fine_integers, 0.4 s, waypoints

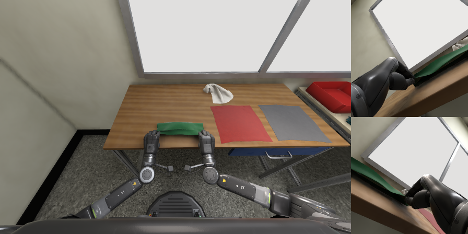R 434 -140 876, 87 1 -50, 50 1 87, 0, tips 14 39 125, 17 51 125, 4 49 125, -12 47 122, -28 49 110. L 435 99 877, 87 -5 -50, -50 3 -87, 0, tips 17 -43 125, 21 -53 126, 4 -49 127, -12 -47 122, -28 -49 109. Base. Head 0 49. Camera 71 0 1445, 66 0 -75, 0 -100 0
43366,-13996,87647,15736,15947,9162,0,1361,3922,12453,1700,5138,12549,366,4900,12485,-1225,4666,12157,-2760,4902,10963,43482,9888,87658,-15413,16383,-9465,0,1655,-4274,12456,2108,-5298,12637,432,-4943,12663,-1238,-4695,12160,-2771,-4850,10942,0,0,0,-13,8487

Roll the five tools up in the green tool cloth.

43516,-14098,87610,15748,15945,9149,0,1836,6549,11306,1955,3597,11956,452,4268,12127,-1201,4719,12153,-2794,4984,10958,43489,9930,87645,-15418,16384,-9441,50,1760,-6881,11171,1954,-3546,11898,474,-4022,12112,-1230,-4749,12190,-2762,-4848,10943,29,15,-6,-12,8481
